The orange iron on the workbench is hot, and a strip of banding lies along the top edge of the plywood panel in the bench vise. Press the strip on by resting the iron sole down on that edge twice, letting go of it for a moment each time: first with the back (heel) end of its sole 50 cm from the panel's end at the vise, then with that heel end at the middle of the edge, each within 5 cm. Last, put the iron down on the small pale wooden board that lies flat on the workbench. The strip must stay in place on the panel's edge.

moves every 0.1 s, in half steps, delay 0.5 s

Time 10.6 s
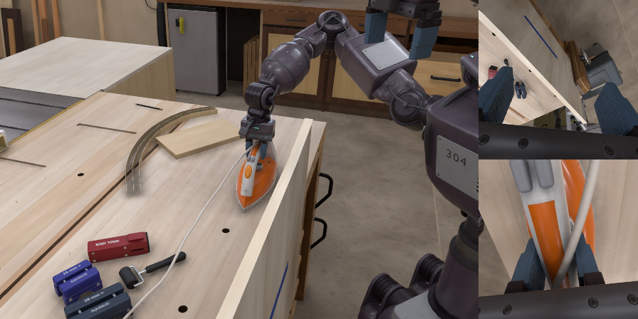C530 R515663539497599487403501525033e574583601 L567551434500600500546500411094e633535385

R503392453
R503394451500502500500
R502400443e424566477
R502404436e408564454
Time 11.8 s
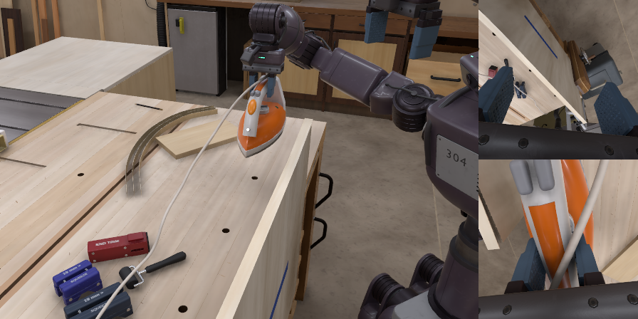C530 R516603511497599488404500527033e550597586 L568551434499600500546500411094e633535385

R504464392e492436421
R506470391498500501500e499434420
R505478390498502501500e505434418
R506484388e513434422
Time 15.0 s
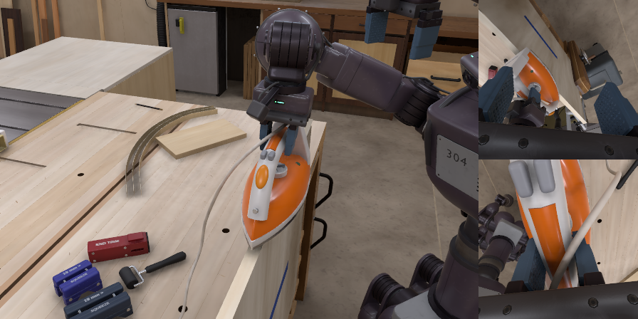C530 R518595423495600498405496531033e538572506 L568551434499600500546500411094e633535385

hold
hold
hold
hold
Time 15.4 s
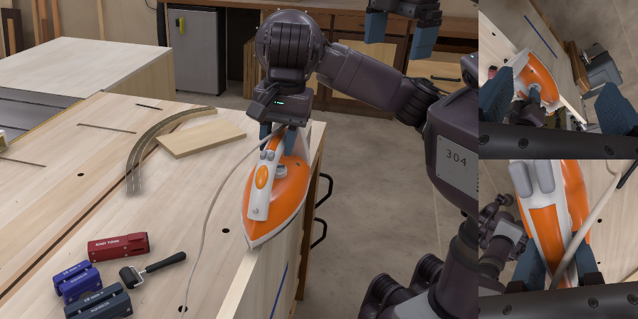C530 R518595423496600498405496531033e538572505 L568551434499600500546500411094e633535385

R502494499
R502498499
R500502500
R501502502
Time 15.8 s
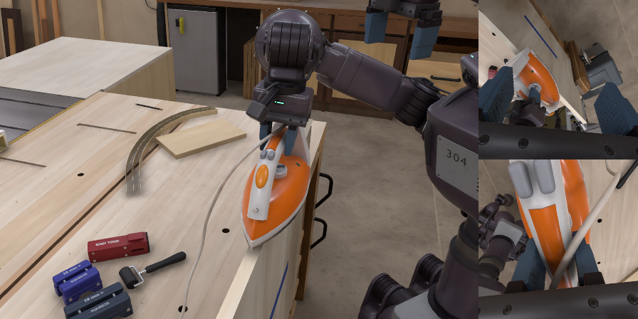C530 R518595423496600498405496531033e538572505 L568551434499600500546501411094e633535385

R501500502
R500498497
R499500493
R499500493
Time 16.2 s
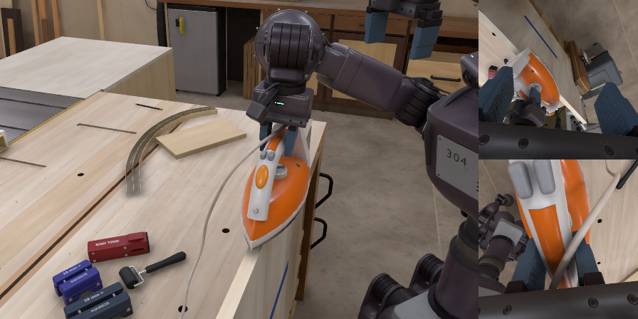C530 R518596422495600498405496531033e538572505 L568551434499600500546501411094e633535385

R499502496
R502504499
R501492502500500500500 L501500502
R501492502500500500500
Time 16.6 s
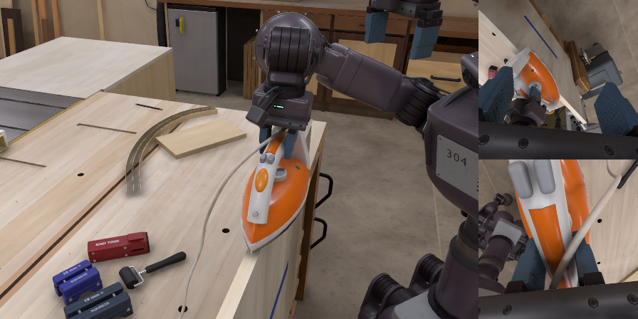C530 R518597423495600499405496531033e537573505 L568551434499600500546501411094e633535385

hold
hold
hold
hold
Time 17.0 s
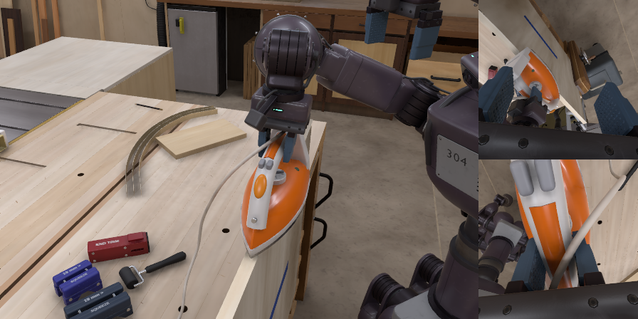C530 R518598421495600499405496531033e537573504 L568551434499600500546501411094e633535385

R500496500
R502500499
hold
hold
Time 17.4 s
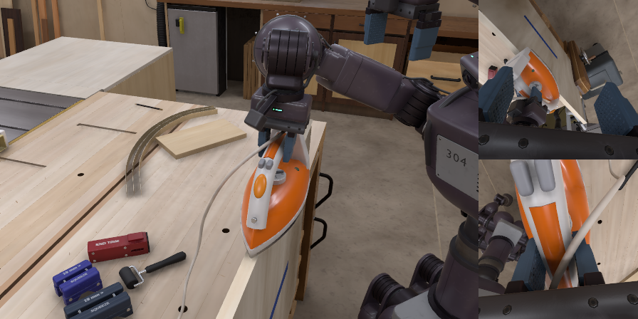C530 R518598422495600499405496531033e537573504 L568551434499600500546501411094e633535384

hold
hold
R500494500500500500500
hold
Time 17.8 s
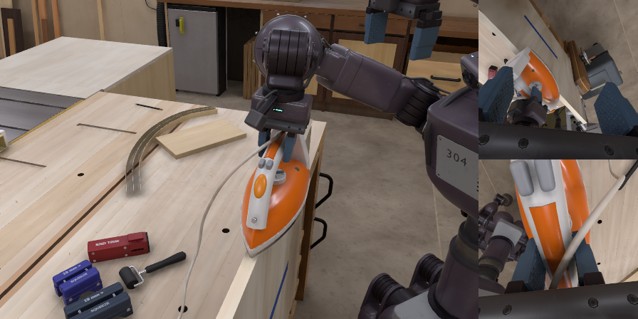C530 R518598421495600499405496531033e537573504 L568551434499600500546501411094e633535384

hold
hold
hold
hold
hold
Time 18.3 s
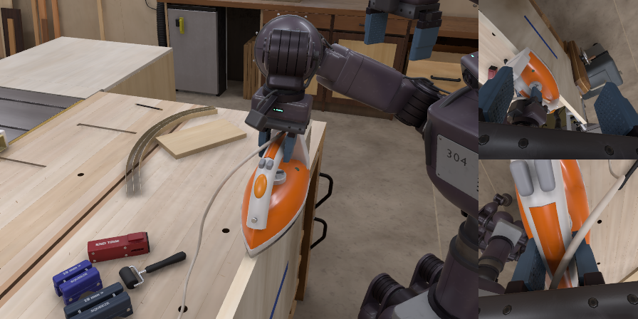C530 R518598421495600500405496531033e537573504 L568551434500600500546500411094e633535384

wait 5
R500500500500500500532
hold
hold
hold
R500502500
hold
hold
hold
